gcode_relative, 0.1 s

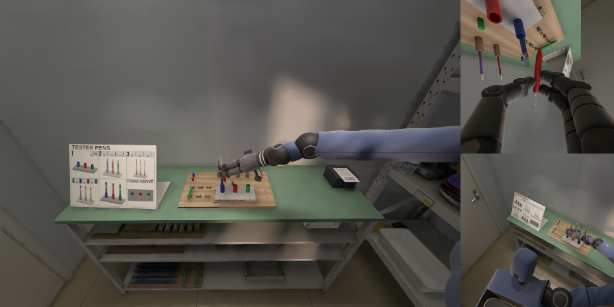R 728 -131 1047, 50 71 -50, -68 67 28, 6, tips 0 -15 176, 15 13 178, -15 13 178. Head -13 32. Camera 143 -27 1500, 83 -18 -53, -22 -98 0

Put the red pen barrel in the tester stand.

G91 G1 X1.1 Y-13.6 Z-2.7 A1.4 B-5.9 C-0.2 S0.0
